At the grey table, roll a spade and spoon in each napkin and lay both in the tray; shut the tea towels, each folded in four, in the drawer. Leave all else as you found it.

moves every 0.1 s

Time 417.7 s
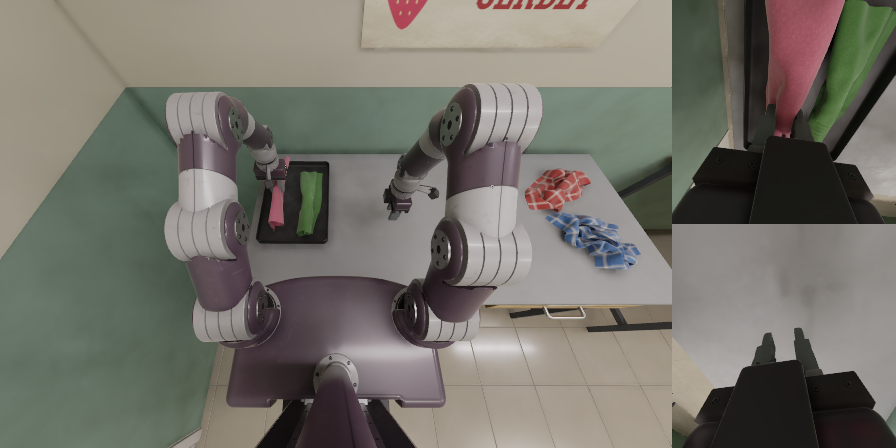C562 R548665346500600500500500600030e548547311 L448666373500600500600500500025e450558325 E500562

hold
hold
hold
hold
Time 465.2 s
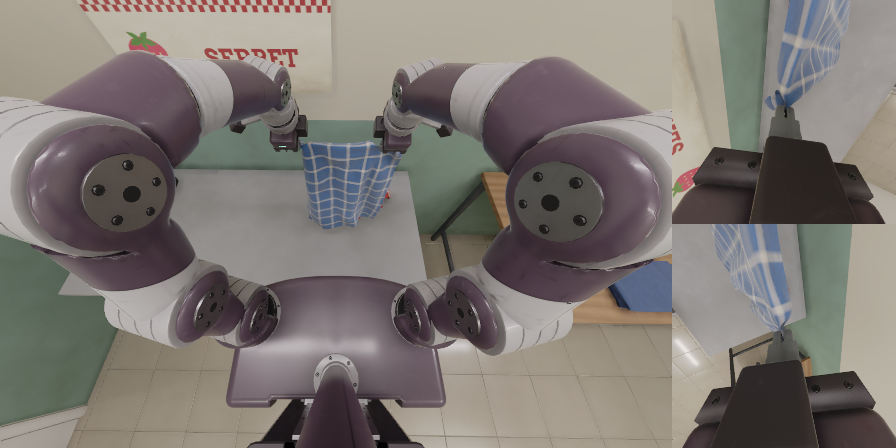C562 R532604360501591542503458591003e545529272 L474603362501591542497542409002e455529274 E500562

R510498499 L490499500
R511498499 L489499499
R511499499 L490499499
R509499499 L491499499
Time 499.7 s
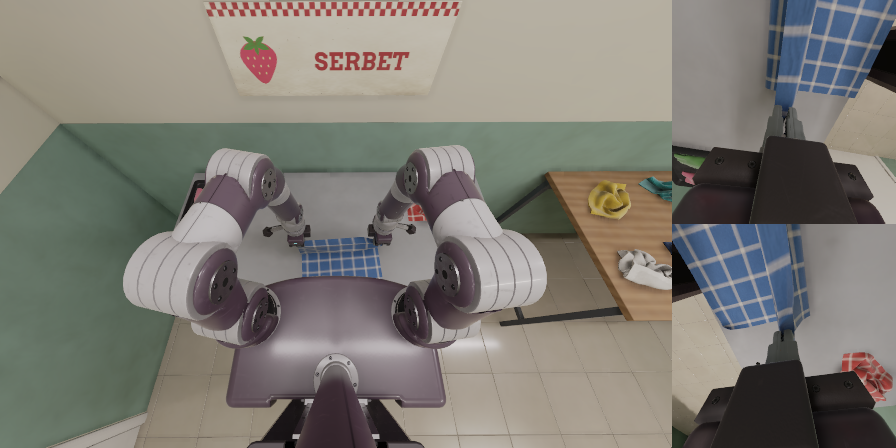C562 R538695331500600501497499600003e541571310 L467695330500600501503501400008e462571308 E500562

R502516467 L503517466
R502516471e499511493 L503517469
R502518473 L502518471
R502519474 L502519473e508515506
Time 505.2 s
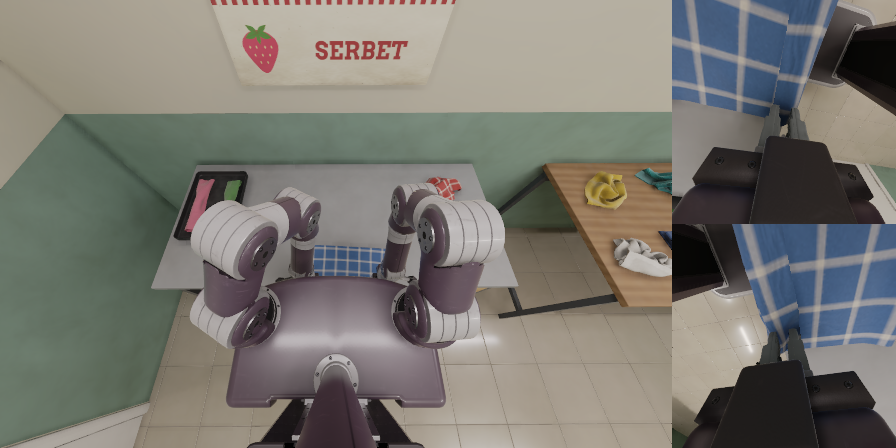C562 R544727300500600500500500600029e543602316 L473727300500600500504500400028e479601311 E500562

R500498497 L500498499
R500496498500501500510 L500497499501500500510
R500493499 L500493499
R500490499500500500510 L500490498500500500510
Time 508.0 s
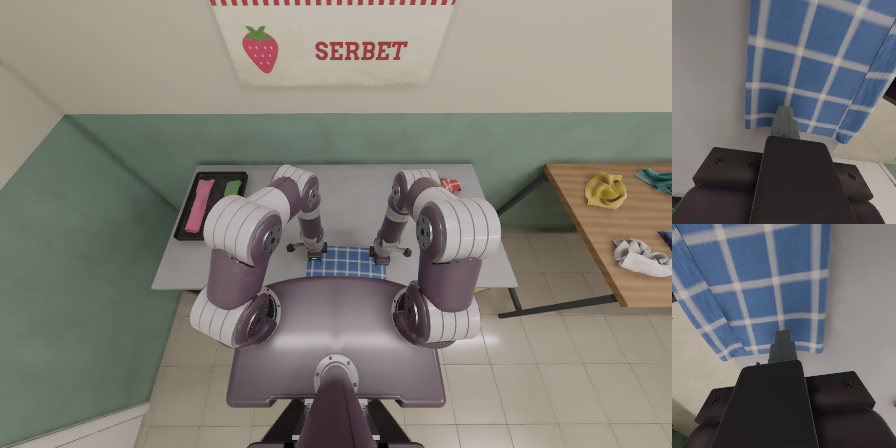C562 R543725325500600500501500600000e543598322 L480725329500600500499500400000e478598323 E500562

R500510501 L499511500
R500509501 L499510500
R499507500 L500508501
R499505502 L500505502
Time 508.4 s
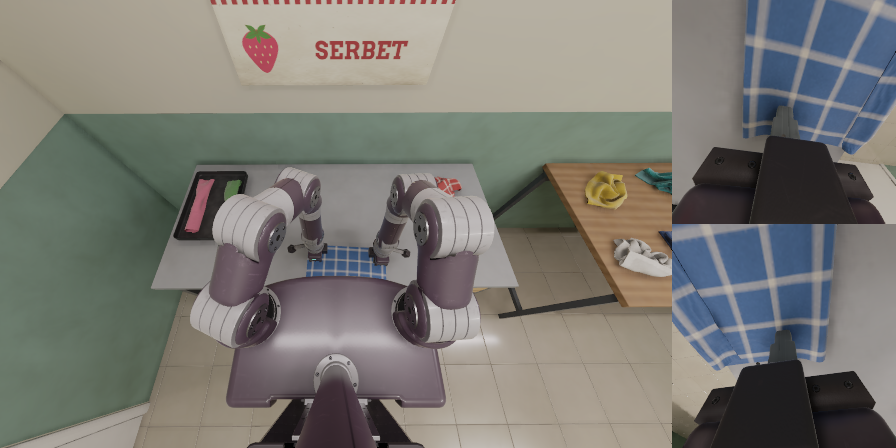C562 R543729326500600500501500600000e543602323 L480730330500600500499500400000e478602325 E500562

R500502506 L500502506
R500501513500500500500e500503509 L499502511e498503509
R499502521 L499502519
R499502528e500503514 L499502526
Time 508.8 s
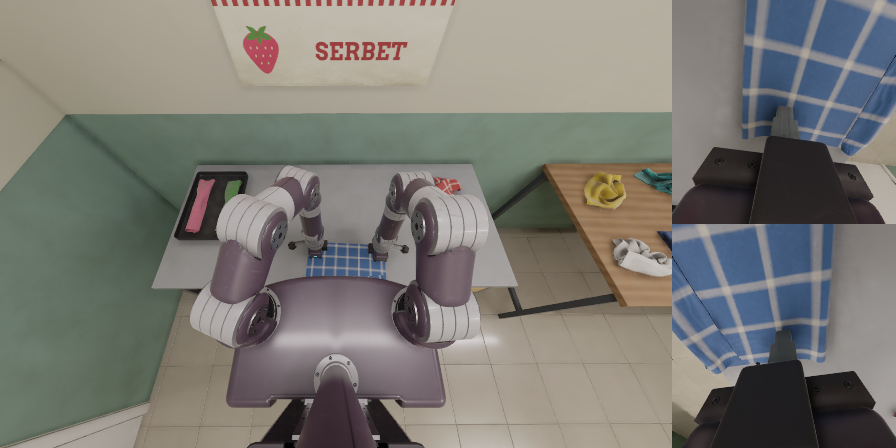C562 R543730332500600500501500600000e543603326 L480730335500600500499500400000e477603329 E500562

R499502534 L499502531
R499502537 L498501533
R499502538 L498501534
R499502537 L498501533
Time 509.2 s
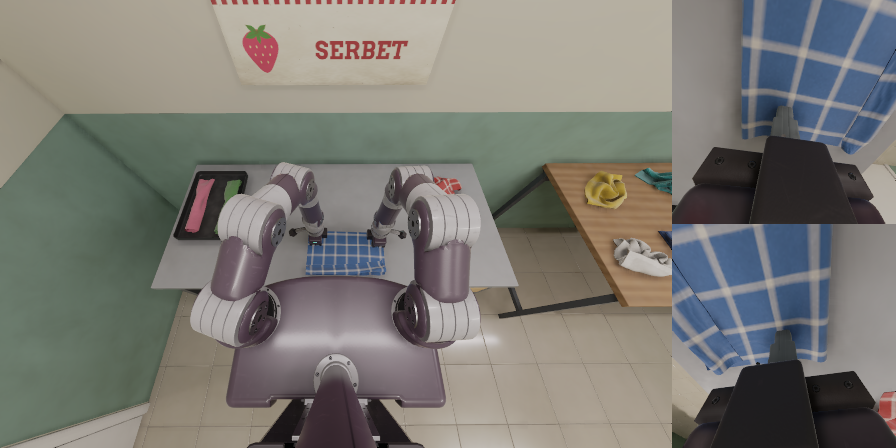C562 R542729347500600500501500600000e543604331 L480730349500600500499500400000e474604332 E500562

R499501534 L499501530
R499501529 L499501526
R499501522 L499501520
R499500513 L499500512
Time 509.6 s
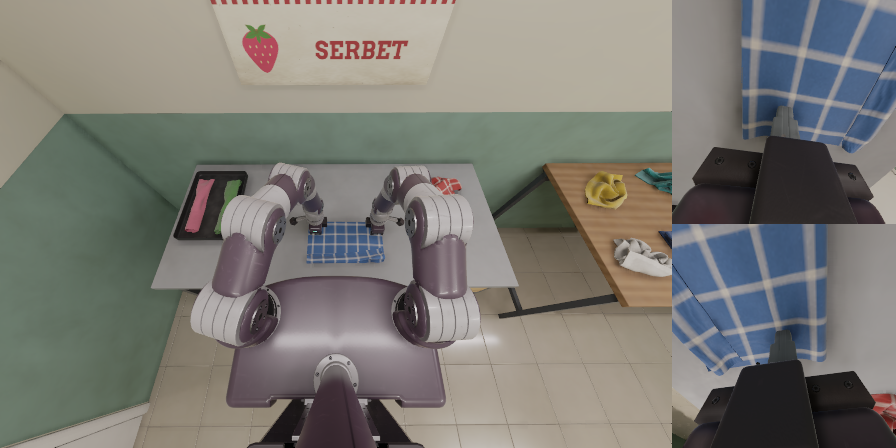C562 R542729359500600499501501600000e543607333 L479730360500600500499500400000e472607335 E500562

R499494504 L499494503
R499487497 L500487497
R499489496 L500489496
R500495497
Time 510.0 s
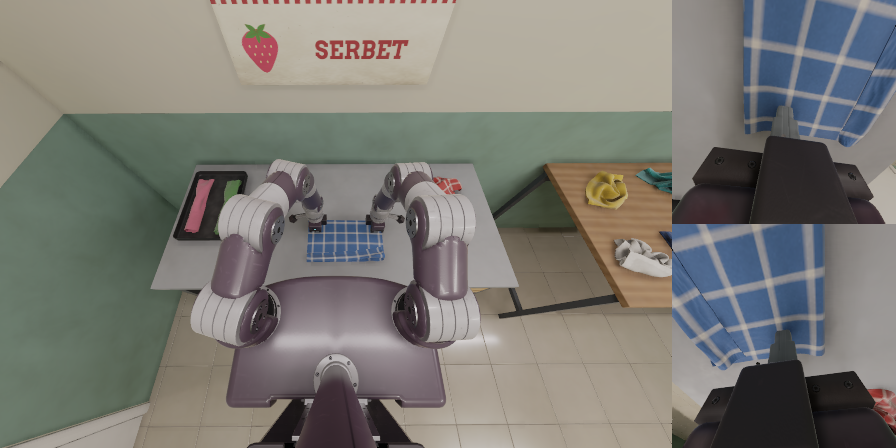C562 R542726359500600500501500600000e543604332 L479726360500600500499500400000e472604334 E500562

hold
L500499500
hold
hold
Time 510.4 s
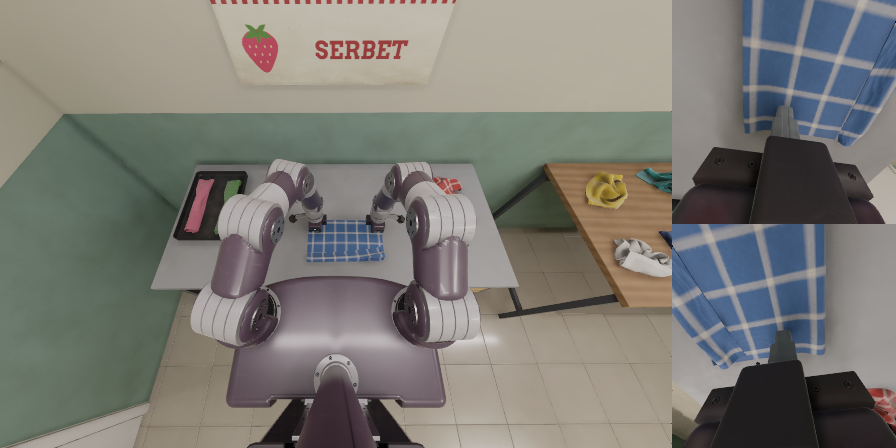C562 R542726359500600500501500600000e543604332 L479726360500600500499500400000e472604334 E500562

R500500494 L499500490
R501502488 L498502481
R501503483 L498504474
R502504479 L498505469
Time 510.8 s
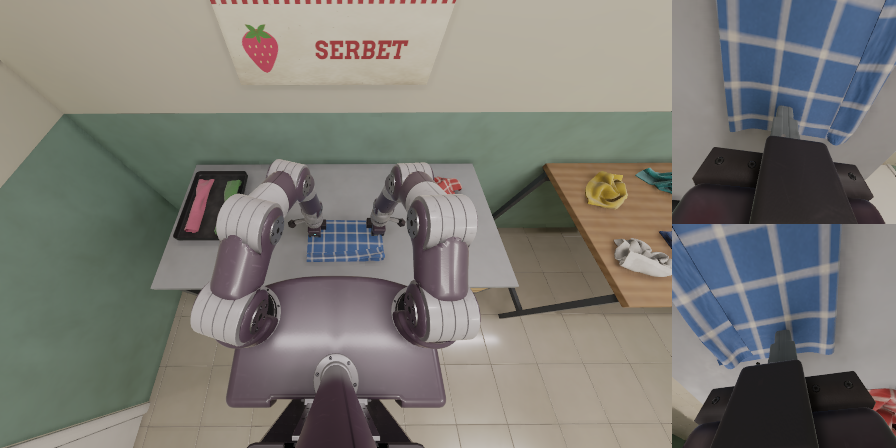C562 R542727355500600500501500600000e544604332 L479727353500600500499500400000e473603332 E500562

R502504478 L497503469
R501502479 L497502472
R501501479 L498501475e502500492
R501500479 L499500479e501500488
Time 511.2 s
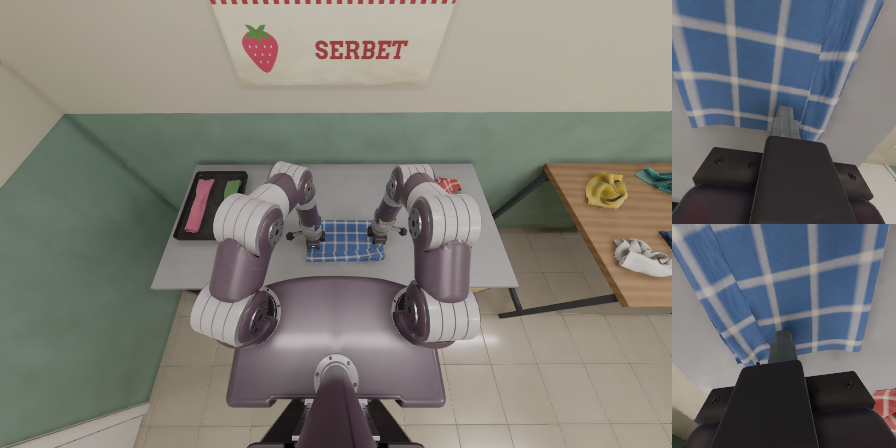C562 R543729346500600500501500600000e544603330 L478729341500600500499500400000e474602329 E500562

R500500479 L500500481
R500500479e500499492 L499500482
R500499480 L499500483
R500499479 L499499483
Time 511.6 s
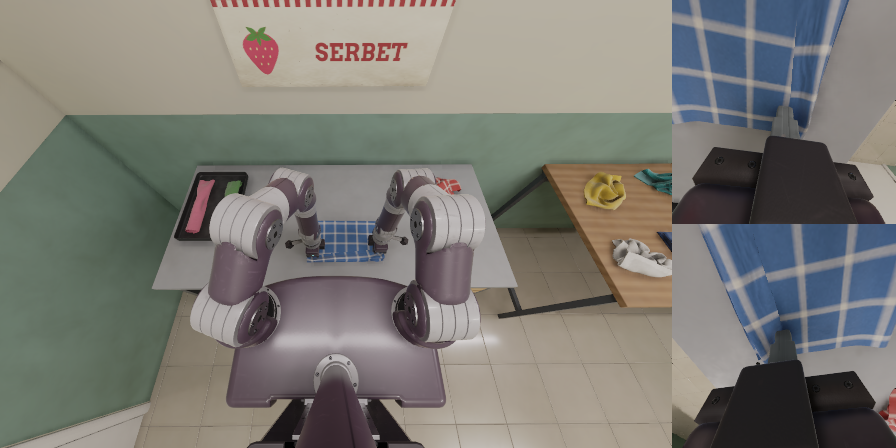C562 R543730337500600500501500600000e544603327 L477730334500600500499500400000e475603326 E500562

R500499478 L499499483
R500499477 L499499482
R500499475 L499499479
R501499472 L499499477
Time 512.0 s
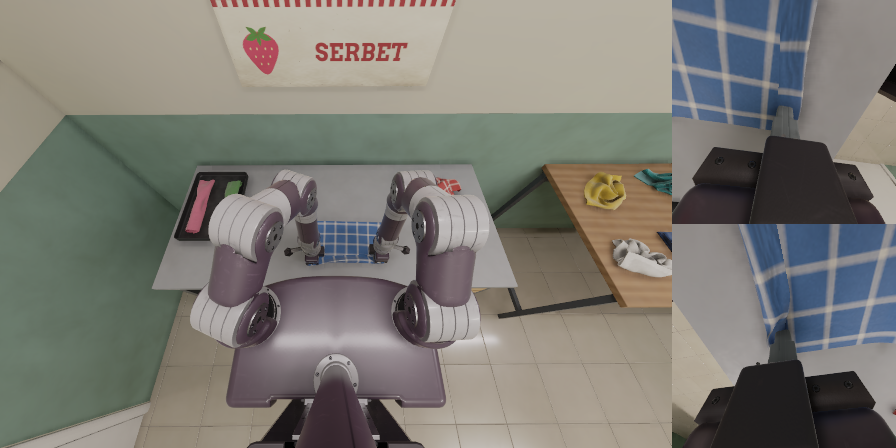C562 R543730327500600500501500600000e544602325 L477730326500600500499500400000e476602324 E500562

R501499473 L498499477
R501497476500500500515 L497497480500500500515
R502492483 L497492487
R503487489499500500530 L497488491499500500515
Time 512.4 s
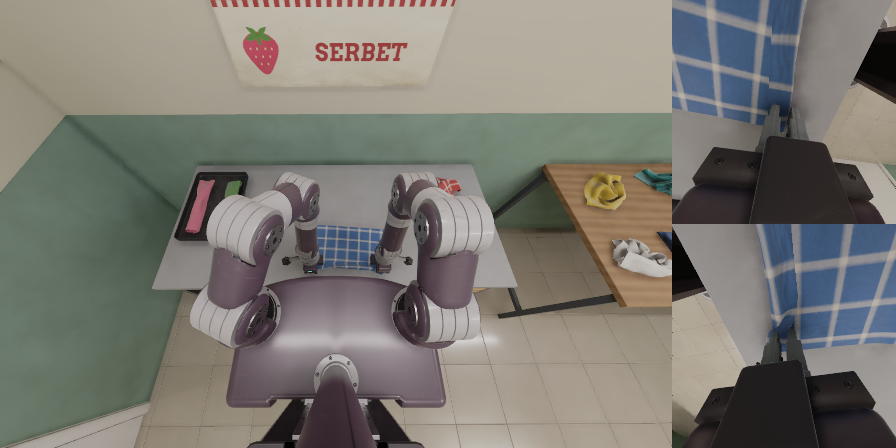C562 R544728318500600500501500600015e544601323 L476728318500600500499500400015e478601322 E500562

R503484494 L497484495
R502485495 L497484497
R501490497 L498490498
hold
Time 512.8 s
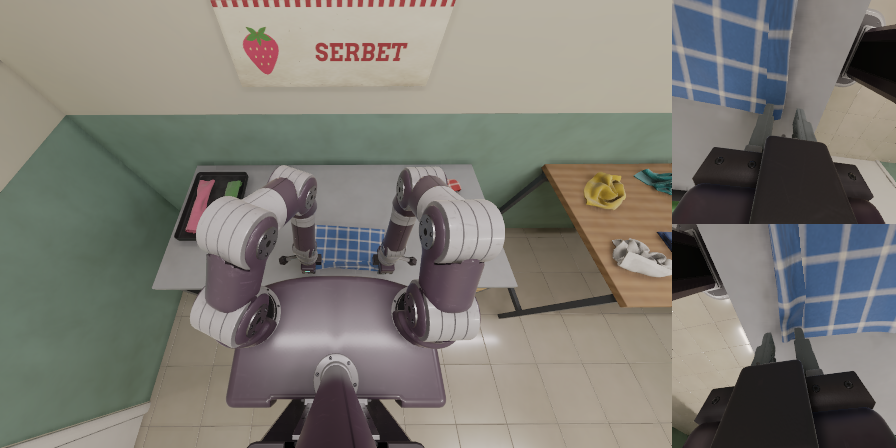C562 R545722316500600500501500600030e545595322 L475722317500600500499500400030e477595321 E500562

hold
L500500499
R499500501500500500490 L501500500500500500490
R496501507500501500500e495502508 L504501507500501500500
